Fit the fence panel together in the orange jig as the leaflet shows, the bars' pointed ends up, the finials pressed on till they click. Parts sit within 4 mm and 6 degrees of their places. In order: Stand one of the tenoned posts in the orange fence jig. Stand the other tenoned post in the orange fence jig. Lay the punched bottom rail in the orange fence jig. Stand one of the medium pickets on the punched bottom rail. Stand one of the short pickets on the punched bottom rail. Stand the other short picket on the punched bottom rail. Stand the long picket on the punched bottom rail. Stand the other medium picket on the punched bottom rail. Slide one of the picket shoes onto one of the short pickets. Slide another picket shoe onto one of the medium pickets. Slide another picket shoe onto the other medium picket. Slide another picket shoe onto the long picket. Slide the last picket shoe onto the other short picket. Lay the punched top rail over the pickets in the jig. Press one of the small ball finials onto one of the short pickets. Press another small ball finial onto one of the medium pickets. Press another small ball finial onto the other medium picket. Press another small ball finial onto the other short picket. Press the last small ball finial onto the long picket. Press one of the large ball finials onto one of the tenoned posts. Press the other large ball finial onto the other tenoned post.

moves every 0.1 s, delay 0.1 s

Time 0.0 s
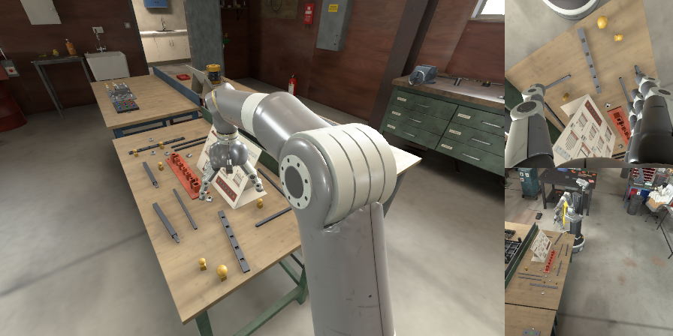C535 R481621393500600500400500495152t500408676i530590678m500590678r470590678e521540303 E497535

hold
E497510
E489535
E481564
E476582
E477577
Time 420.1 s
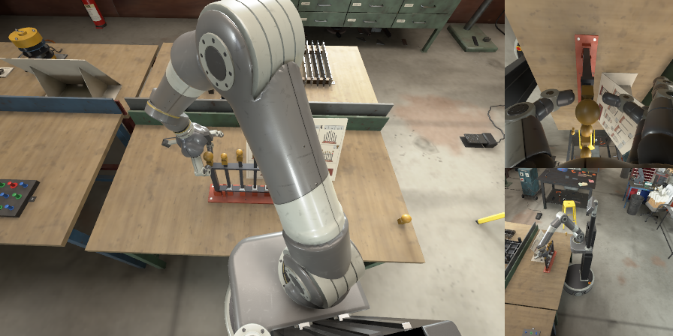C558 R460673365526597503504496600046t500464658i530616664m500533660r470616664e497539315 E490558

R501492500499503500500i500504496r500504496
R503483499498506500500r500504496
R509471497497509501500i500502498r500505496
R517462494496513501500
R529456491496515501500r500504496
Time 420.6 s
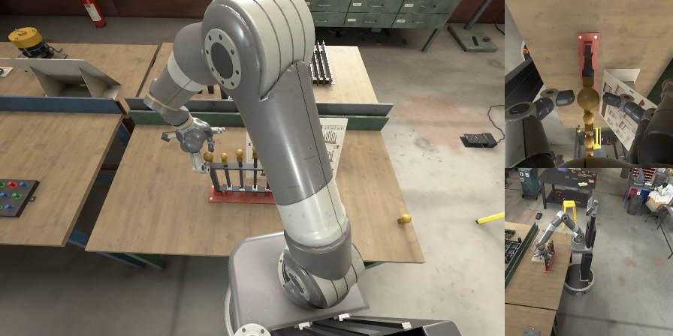C558 R462666364525597499512498599046t500464657i530624657m500533660r470621660e501537312 E490558

R538455487496516501500r500501499
R545458484495516501500
R549462483495517501500
R552467483496517501500
R555471483497516500500
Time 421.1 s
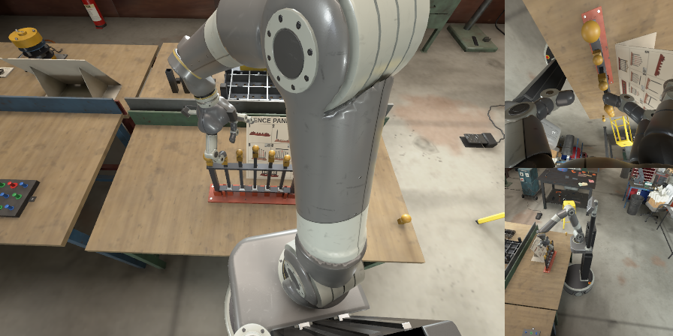C558 R482643356520597485541506591046t500464657i530625657m500533660r470625657e517526296 E490558

R559477482497517500500
R561483483497517500500
R562490485497517500500
R563496486498517500500
R564502487499517499500
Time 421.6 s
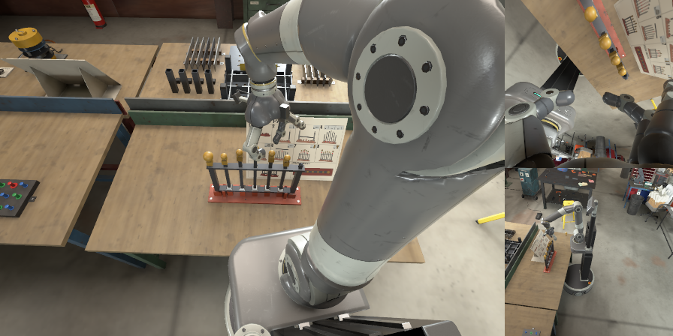C558 R513631347511597477567510573046t500464657i530625657m500533660r470624657e529521277 E490558

R565506487499516499500
R564509488499514499500
R563512489499513498500
R563516489500512498500
R562519490500511498500
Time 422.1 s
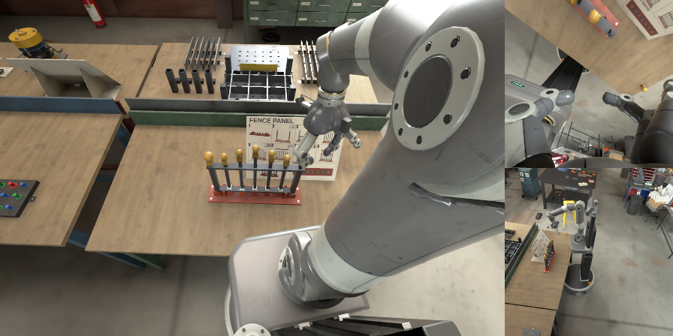C558 R548635340503596473585511551046t500464657i530625657m500533660r470624657e533521273 E490558

R561522490500510497500
R560525491500509497500
R559527491501509497500
R559529492501508497500
R558531493501507497500
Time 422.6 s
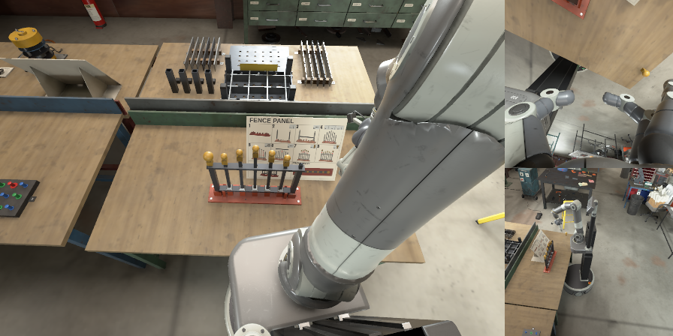C558 R580647335500596473594509533046t500464657i530625657m500533660r470624657e537523286 E490558

R556534493501506497500
R554536494501505497500
R553538494501505497500
R551541495501505497500
R550543496501505497500
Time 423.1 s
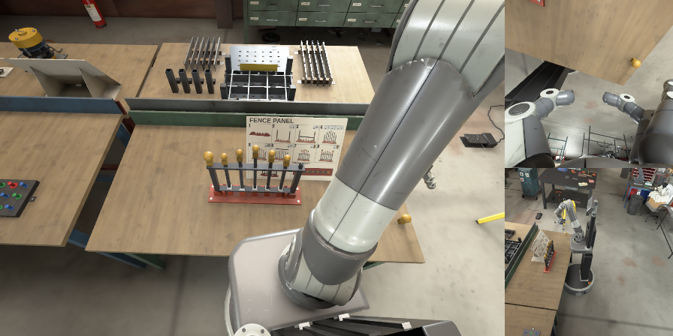C558 R610666331499596473597507522046t500464657i530625657m500533660r470624657e551532309 E490558

R548544497501505497500
R547546497501505497500
R545547497501504497500
R544548497501504497500
R543549498501505497500
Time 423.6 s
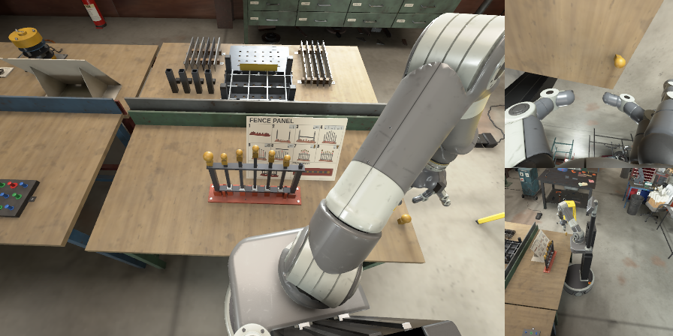C558 R635690330499596473599504512046t500464657i530625657m500533660r470624657e572551326 E490558

R540548498501505497500
R534544498501506496500
R527538499501507496500
R517529499501506496500
R509521499500505496500
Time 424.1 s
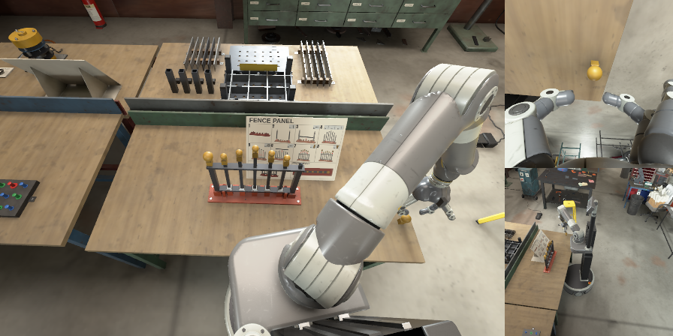C558 R655714329500596473600500501046t500464657i530625657m500533660r470624657e590574332 E490558

R503510500500503497500
R500503500
hold
hold
R500508500
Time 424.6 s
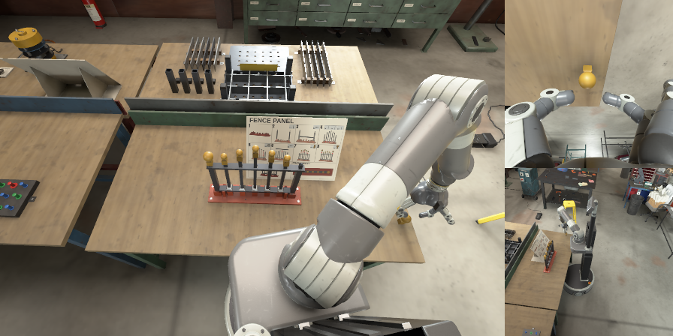C558 R657719329502596473600497496046t500464657i530625657m500533660r470624657e592579334 E490558

R500515500
R500520500
R500521500501500500500
R499522500
R499522500
